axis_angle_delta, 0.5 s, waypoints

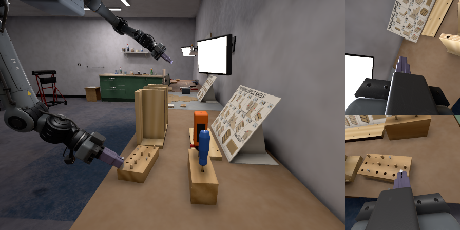R 346 -422 920, 81 4 -58, 5 -100 0, 2. L 549 193 1254, 74 -34 -58, -64 -12 -76, 0. Base. Camera 480 -922 1227, 8 96 -28, 100 -8 2

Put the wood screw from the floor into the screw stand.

right position: 0.1 0.1 -0.2; rotation: 0.38 -0.91 -0.13 0.2; gripper: 0.0
left position: 0.0 0.0 0.0; gripper: 0.0
base: 0.0 0.0 0.0
